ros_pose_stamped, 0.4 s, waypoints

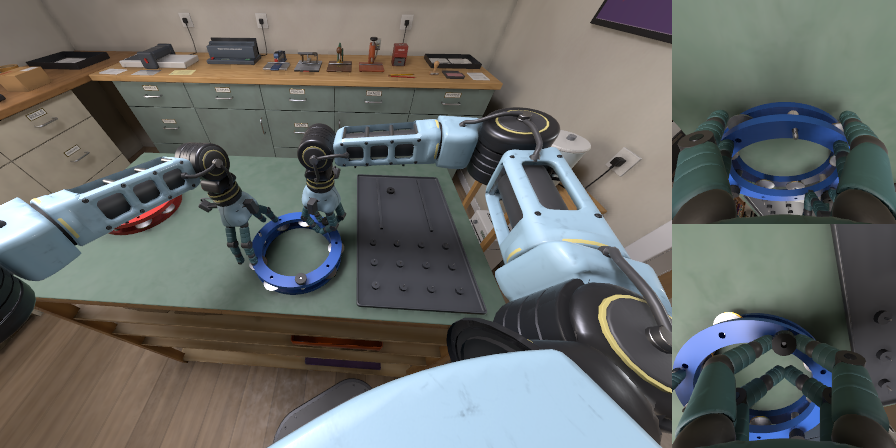R 476 -175 55, 0 0 -100, -77 -64 0, 18, tips 18 -17 130, 19 17 130, -19 6 127, -19 -6 127. L 517 -13 47, -13 -17 -98, 79 -61 0, 112, tips 19 66 131, 19 -66 131, -19 -66 131, -19 66 131. Base. Head -26 49. Camera 120 -36 498, 59 -29 -76, -44 -90 0
right_pose: {position: {x: 0.4755, y: -0.1746, z: 0.0547}, orientation: {x: -0.907, y: 0.422, z: -0.001, w: 0.000}}
right_gripper: {position: 0.0176}
right_thumb: {thumb_x: 0.0184, thumb_y: -0.0168, thumb_z: 0.1301}
right_index: {index_x: 0.0186, index_y: 0.0171, index_z: 0.1304}
right_middle: {middle_x: -0.0186, middle_y: 0.0065, middle_z: 0.1268}
right_ring: {ring_x: -0.0186, ring_y: -0.0058, ring_z: 0.1268}
left_pose: {position: {x: 0.5172, y: -0.0133, z: 0.0473}, orientation: {x: 0.893, y: 0.438, z: -0.095, w: 0.049}}
left_gripper: {position: 0.1117}
left_thumb: {thumb_x: 0.0186, thumb_y: 0.0661, thumb_z: 0.1310}
left_index: {index_x: 0.0186, index_y: -0.0661, index_z: 0.1310}
left_middle: {middle_x: -0.0186, middle_y: -0.0664, middle_z: 0.1310}
left_ring: {ring_x: -0.0186, ring_y: 0.0659, ring_z: 0.1310}
base: {forward: 0.0000, left: 0.0000, turn_left: 0.000}
head: {pan: -0.460, tilt: 0.856}

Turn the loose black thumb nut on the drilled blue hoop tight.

right_pose: {position: {x: 0.4958, y: -0.1715, z: 0.0539}, orientation: {x: -0.535, y: 0.845, z: 0.000, w: -0.001}}
right_gripper: {position: 0.0032}
right_thumb: {thumb_x: 0.0185, thumb_y: -0.0075, thumb_z: 0.1268}
right_index: {index_x: 0.0186, index_y: -0.0007, index_z: 0.1234}
right_middle: {middle_x: -0.0186, middle_y: 0.0007, middle_z: 0.1242}
right_ring: {ring_x: -0.0186, ring_y: -0.0003, ring_z: 0.1243}
left_pose: {position: {x: 0.5177, y: -0.0127, z: 0.0365}, orientation: {x: 0.892, y: 0.441, z: -0.089, w: 0.044}}
left_middle: {middle_x: -0.0186, middle_y: -0.0507, middle_z: 0.1352}
left_ring: {ring_x: -0.0186, ring_y: 0.0540, ring_z: 0.1347}
base: {forward: 0.0000, left: 0.0001, turn_left: 0.000}
